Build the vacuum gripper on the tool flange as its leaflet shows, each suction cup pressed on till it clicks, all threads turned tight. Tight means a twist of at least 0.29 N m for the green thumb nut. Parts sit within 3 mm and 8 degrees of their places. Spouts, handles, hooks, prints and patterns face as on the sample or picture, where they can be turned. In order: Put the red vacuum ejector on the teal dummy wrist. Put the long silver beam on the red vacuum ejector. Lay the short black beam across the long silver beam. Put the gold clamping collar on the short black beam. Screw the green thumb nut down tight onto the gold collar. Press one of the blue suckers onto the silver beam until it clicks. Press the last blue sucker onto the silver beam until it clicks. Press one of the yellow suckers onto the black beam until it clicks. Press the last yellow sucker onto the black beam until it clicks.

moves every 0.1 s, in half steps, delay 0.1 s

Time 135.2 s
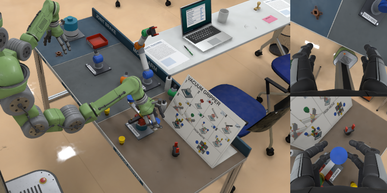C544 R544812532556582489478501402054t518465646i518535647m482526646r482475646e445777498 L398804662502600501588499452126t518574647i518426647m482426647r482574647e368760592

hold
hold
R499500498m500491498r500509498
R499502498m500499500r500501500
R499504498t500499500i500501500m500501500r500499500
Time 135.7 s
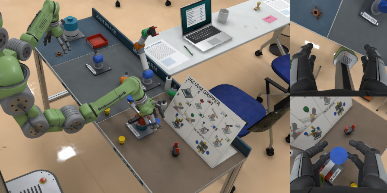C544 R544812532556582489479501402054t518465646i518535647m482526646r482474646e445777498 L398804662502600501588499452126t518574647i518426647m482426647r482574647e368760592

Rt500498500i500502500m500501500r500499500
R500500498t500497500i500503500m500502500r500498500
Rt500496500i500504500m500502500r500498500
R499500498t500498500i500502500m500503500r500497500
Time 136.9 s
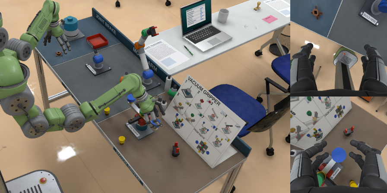C544 R544807532556582489478501402059t518463646i518537647m482537646r482464646e445775498 L398804662502600501588499452126t518574647i518426647m482426647r482574647e368760592

R498492500
hold
R499498498
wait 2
Rt500505500i500494500m500495500r500505500
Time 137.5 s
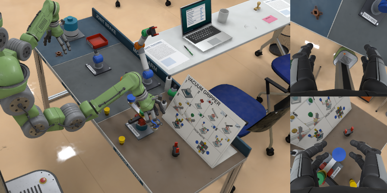C544 R543805532556582489479501402059t518463646i518537647m482537646r482463646e445775499 L398804662502600501588499452126t518574647i518426647m482426647r482574647e368760592

R499500498500500502500t500511500i500489500m500489500r500511500
R499502496t500512500i500488500m500488500r500512500
R499502496t500512500i500488500m500488500r500512500
Rt500512500i500488500m500489500r500512500
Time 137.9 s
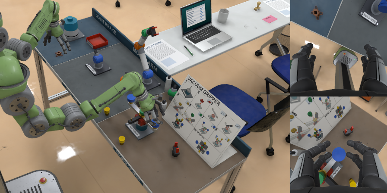C544 R543806532556582488479501402038t518474646i518527647m482527646r482473646e446774499 L398804662502600501588499452126t518574647i518426647m482426647r482574647e368760592

R499500498t500512500i500488500m500489500r500511500
R499502498t500502500i500495500m500495500r500504500
R499504498t500509497i500486495m500487496r500513496
R497510497t500502500i500497500m500499500r500502500
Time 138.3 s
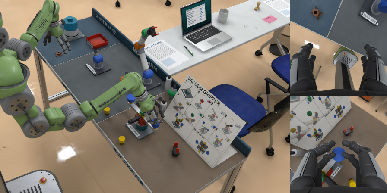C544 R543806532556582488479501402017t518484646i518516647m482517646r482484646e446775499 L398804662502600501588499452126t518574647i518426647m482426647r482574647e368760592

R495516497t500503501i500498501m500497501r500503501
R495522497t500509496i500486494m500486494r500514494
R495530497t500522488i500468481m500470483r500530483
R495538495t500498501i500502501m500501502r500497502
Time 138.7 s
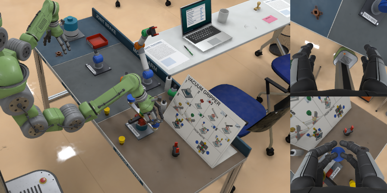C544 R543808532556582489479501402000t518493643i518504643m482506642r482495642e445776498 L397803662502600501588499452126t518574647i518426647m482426647r482574647e368760592

R497540495m500507505r500491505
Ri500509504m500509506
Rm500511506r500489506
R497530497m500513507r500487506
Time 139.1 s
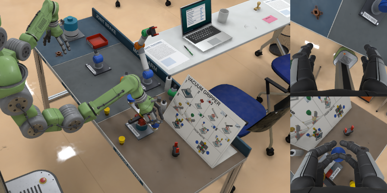C544 R543808532557581489479502402009t518488647i518512646m482506642r482495642e445776498 L397804662502600501588499452126t518574647i518426647m482426647r482574647e368760592

R497518497497500503500m500515508r500485507
R499502498m500516508r500484507
R501486496m500517507r500484507
R501478496m500516506
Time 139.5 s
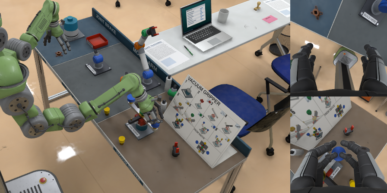C544 R543807532556582488479500402009t518487647i518513647m482515648r482483648e445775499 L398804663502600501588499452126t518574647i518426647m482426647r482574647e368760592

R501474496m500509502r500496501
R499480498m500495498r500506498
R497490497m500491496r500508497
Rm500491496r500507497
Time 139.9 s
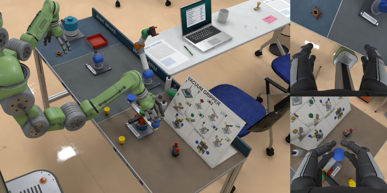C544 R543803532556582488479500402010t518487647i518513647m482518649r482483648e446774499 L398804662502600501588499452126t518574647i518426647m482426647r482574647e368760592

Rm500495498
R500500498m500497499r500503499
hold
Rr500501500
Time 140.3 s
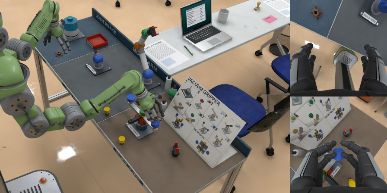C544 R543803532556582488479500402010t518487647i518513647m482513647r482487646e446774499 L398804662502600501588499452126t518574647i518426647m482426647r482574647e368760592

R500500498
hold
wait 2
R489492503500496500500t500495500i500505500m500505500r500494500
R474488514500490500500t500489500i500511500m500511500r500489500
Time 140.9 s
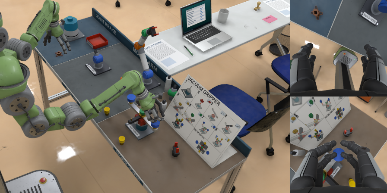C544 R544803532556582488479500402010t518487647i518513647m482513647r482487647e446774499 L398804662502600501588499452126t518574647i518426647m482426647r482574647e368760592

R449496531500480500500t500485500i500515500m500515500r500485500
R431504545500470500500
R422510548500466500500
R419512552500466500500
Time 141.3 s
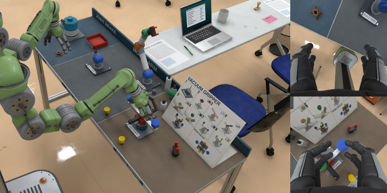C544 R534803538557582496493500400036t518473647i518526647m482525647r482474647e439777498 L398804662502600501588499452126t518574647i518426647m482426647r482574647e368760592

R419514552502466500500
R421512552502464500500
R419512552500464502500
R418512554500466502500
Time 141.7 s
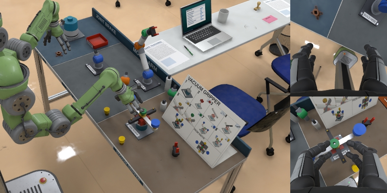C544 R514806552556582513522500402041t518471647i518528647m482528647r482472647e426783494 L398804662502600501588499452126t518574647i518426647m482426647r482574647e368760592

R418512554500466500500
R421512552500464500500
R421512552502464500500
R421516552501466502500
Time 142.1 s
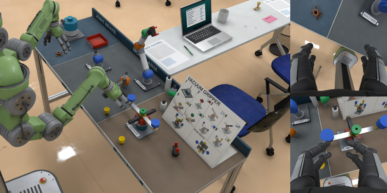C544 R499808563552582524543499410041t518471647i518528647m482528647r482472647e420785492 L398804662502600501588499452126t518574647i518426647m482426647r482574647e368760592

R426530549500468502500
R434544543500470500500
R451566529502478500500
R471580515502488500500
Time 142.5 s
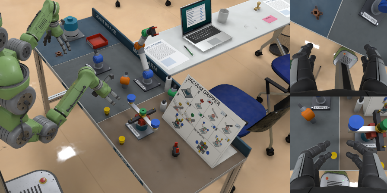C544 R483814574545582535563499422041t518471647i518528647m482528647r482472647e415787490 L398804662502600501588499452126t518574647i518426647m482426647r482574647e368760592

R488572505502494500500
R496550499
R499526496
hold
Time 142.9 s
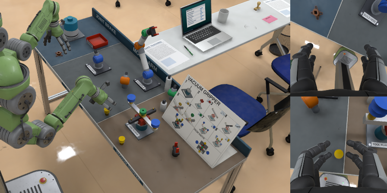C544 R479830576542582539568500426041t518471647i518528647m482528647r482472647e413791487 L398804662502600501588499452126t518574647i518426647m482426647r482574647e368760592

hold
hold
hold
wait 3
R500512498
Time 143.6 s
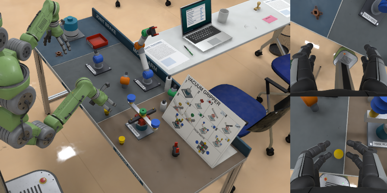C544 R479830576542582539568500426041t518471647i518528647m482528647r482472647e413791487 L398804662502600501588499452126t518574647i518426647m482426647r482574647e368760592

R500528498
R500536498500502500500
R499536498
R498526500
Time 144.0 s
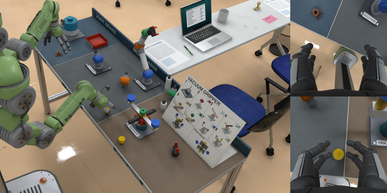C544 R479836576542582538567500426041t518471647i518528647m482528647r482472647e413792487 L398804662502600501588499452126t518574647i518426647m482426647r482574647e368760592

R499516498
R500506498
hold
hold
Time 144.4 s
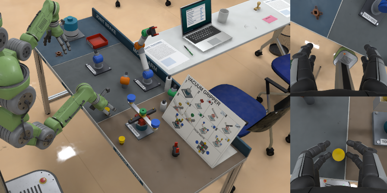C544 R479839577543582538567500426041t518471647i518528647m482528647r482472647e412793487 L398804662502600501588499452126t518574647i518426647m482426647r482574647e368760592

hold
Rm500491502r500509502
Rm500482495r500518495
Rm500482495r500518495
Rm500482494r500518494
Rm500482493r500518493
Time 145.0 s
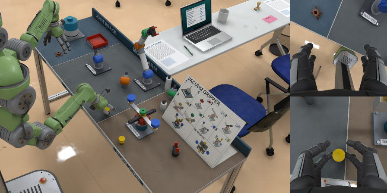C544 R479839577543582538567500426041t518471647i518528647m482520646r482480646e412793487 L398804662502600501588499452126t518574647i518426647m482426647r482574647e368760592

hold
hold
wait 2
R499486498
R499470498
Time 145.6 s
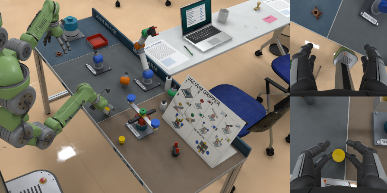C544 R479839576542582538567500426041t518471647i518528647m482519646r482480646e412793487 L398804662502600501588499452126t518574647i518426647m482426647r482574647e368760592

R499446498
R500424498
R500406498
R501400496
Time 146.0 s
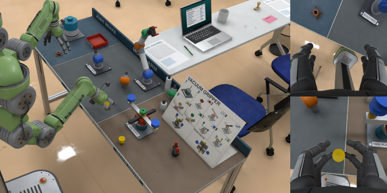C544 R479826577543582539567500426041t518471647i518528647m482519646r482480646e413791487 L398804662502600501588499452126t518574647i518426647m482426647r482574647e368760592

R507398498
R519400497500504500500
R546418491500510500500
R570438485500516502500
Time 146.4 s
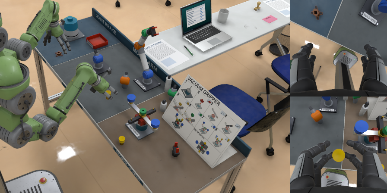C544 R484804576544582537565500424041t518471647i518528647m482519646r482480646e418784494 L398804662502600501588499452126t518574647i518426647m482426647r482574647e368760592

R589464481500520502500
R598484479500520500500
R600496478499522498500
R598498477500522498500
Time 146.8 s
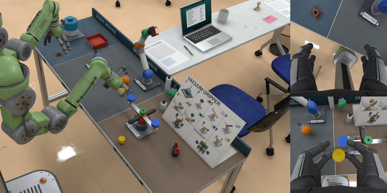C544 R502799573547582531555500416041t518471647i518528647m482519646r482480646e425780499 L398804662502600501588499452126t518574647i518426647m482426647r482574647e368760592

R598496477500522498500
R598496477500522498500
R598498479500522498500
R598502479500520498500
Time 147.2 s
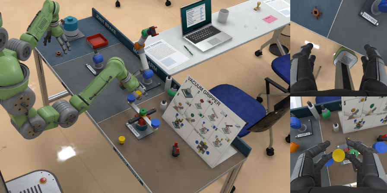C544 R524799568552582523540500408041t518471647i518528647m482519646r482480646e437775504 L398804662502600501588499452126t518574647i518426647m482426647r482574647e368760592

R589518481500518498500
R574534484500516498500
R542544488500510498500
R514542493
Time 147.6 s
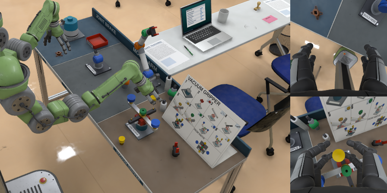C544 R542805565555582515528500404041t518471647i518528647m482519646r482480646e449770508 L398804662502600501588499452126t518574647i518426647m482426647r482574647e368760592

R499528498
hold
hold
hold
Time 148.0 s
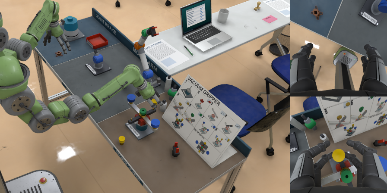C544 R542808565555582515527500404041t518471647i518528647m482519646r482480646e448771507 L398804662502600501588499452126t518574647i518426647m482426647r482574647e368760592

hold
R499500498
hold
R497498497
hold
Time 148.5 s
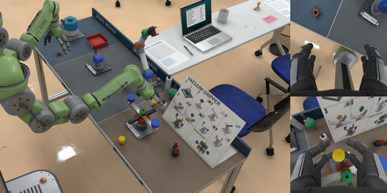C544 R542809565555582515528500404041t518471647i518528647m482519646r482480646e448771507 L398804662502600501588499452126t518574647i518426647m482426647r482574647e368760592

hold
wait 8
R500504498
R500510498501500502500
R500514498
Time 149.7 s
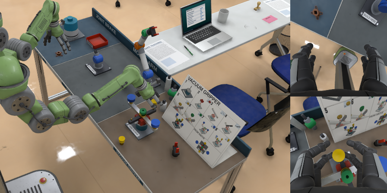C544 R542809565555582516528500404041t518471647i518528647m482519646r482480646e448771507 L398804662502600501588499452126t518574647i518426647m482426647r482574647e368760592

R499512498
R499508496
R499504496
R499502498
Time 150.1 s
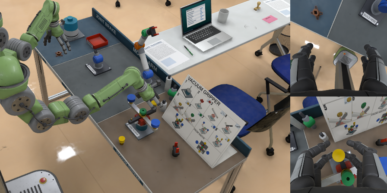C544 R542812565554582516528500404041t518471647i518528647m482519646r482480646e448772507 L398804662502600501588499452126t518574647i518426647m482426647r482574647e368760592

hold
hold
hold
R499502498m500491497r500509497
Rm500499500r500501500
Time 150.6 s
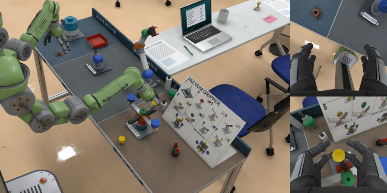C544 R542812565554582516528500404041t518471647i518528647m482519646r482480646e448772507 L398804662502600501588499452126t518574647i518426647m482426647r482574647e368760592

R499504496t500499500i500501500m500501500r500499500
Rt500498500i500502500m500501500r500499500
Rt500497500i500503500m500502500r500498500
Rt500496500i500504500m500502500r500498500
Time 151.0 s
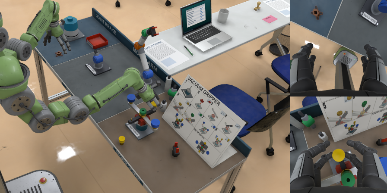C544 R542813565554582516528500404043t518471647i518529647m482521646r482478646e448772507 L398804662502600501588499452126t518574647i518426647m482426647r482574647e368760592

Rt500498500i500502500m500503500r500497500
Rt500501500i500501500m500504500r500496500
R499496498t500501500i500499500m500507500r500493500
R499490498t500501500
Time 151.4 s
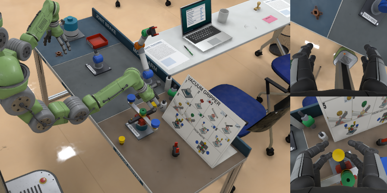C544 R542813565554582516528500404048t518468647i518532647m482525646r482475647e448772507 L398804662502600501588499452126t518574647i518426647m482426647r482574647e368760592

R499476498m500505500
R499466498
R499466498
R499474498
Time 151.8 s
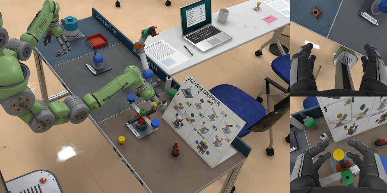C544 R542808565555582516528500404047t518469647i518531647m482530646r482470647e448771507 L398804662502600501588499452126t518574647i518426647m482426647r482574647e368760592

R499484498
R499490498
hold
R499496498
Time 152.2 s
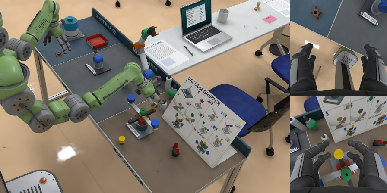C544 R542805565554582516528500404047t518469647i518531647m482531646r482470647e449770508 L398804662502600501588499452126t518574647i518426647m482426647r482574647e368760592

hold
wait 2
R499500496500500498500t500506500i500495500m500496500r500505500
hold
R497500497t500506500i500495500m500496500r500505500
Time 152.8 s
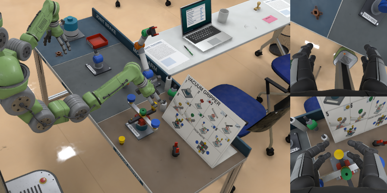C544 R542805565555582516528500404045t518470647i518530647m482530646r482470647e448770507 L398804662502600501588499452126t518574647i518426647m482426647r482574647e368760592

R499500498t500506500i500495500m500496500r500505500
R499502498t500506500i500495500m500496500r500505500
Rt500506500i500495500m500496500r500505500
Rt500506500i500495500m500496500r500505500
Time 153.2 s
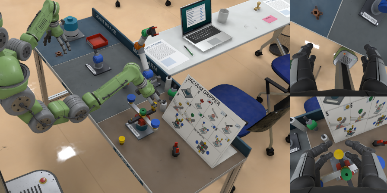C544 R542805565555582516528500404030t518478647i518524647m482525646r482477647e448770507 L398804662502600501588499452126t518574647i518426647m482426647r482574647e368760592

R499500498t500506500i500495500m500496500r500505500
Rt500506500i500495500m500496500r500505500
R499500498t500506500i500495500m500496500r500505500
R499500498t500505500i500495500m500496500r500505500
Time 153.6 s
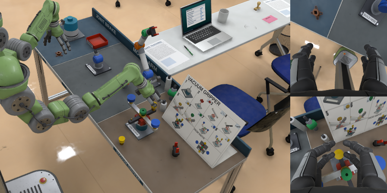C544 R542806565555582516528500404015t518486647i518518647m482520646r482483647e448771507 L398804662502600501588499452126t518574647i518426647m482426647r482574647e368760592

R499502498i500495500m500496501r500505500
R497510495i500495500m500496501r500505500
R497518495i500495500m500495500r500504500
R497522495i500497500m500497500
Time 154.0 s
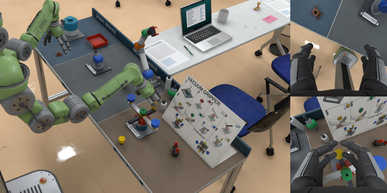C544 R542807565555582516528500404007t518490647i518513647m482516647r482488647e448771507 L398804662502600501588499452126t518574647i518426647m482426647r482574647e368760592

R495532495t500504498i500495498m500493497r500505498
R496540493t501500500i500499500m500493499r500502501
R498546493m500492499r500501501
R496546493t500498501m500490499
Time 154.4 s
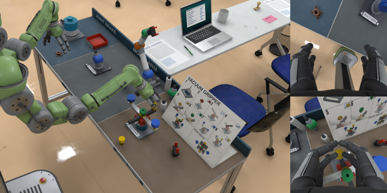C544 R542807565556581517528501404000t518492646i518508646m482517647r482491645e447772507 L397803662502600501588499452126t518574647i518426647m482426647r482574647e368760592

Rm500489498r500500502
R497538495m500488498r500500503
R497526495m500487497
R499508496m500486496
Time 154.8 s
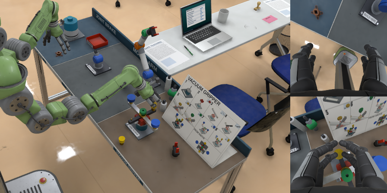C544 R541807565557581517528501404003t518491647i518509647m482515648r482490645e448772507 L397803662502600501588499452126t518574647i518426647m482426647r482574647e368760592

R501492496m500485495
R500480498m500485494
R500472500m500485494r500501501
R498478500m500495497r500501499
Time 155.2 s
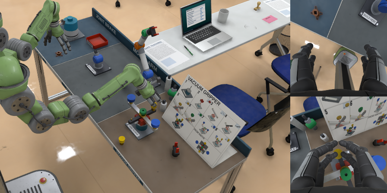C544 R542805565555582516528500404003t518491647i518509647m482504646r482490648e448770507 L398804662502600501588499452126t518574647i518426647m482426647r482574647e368760592

Rm500505501
Rm500507502
Rr500501499
hold
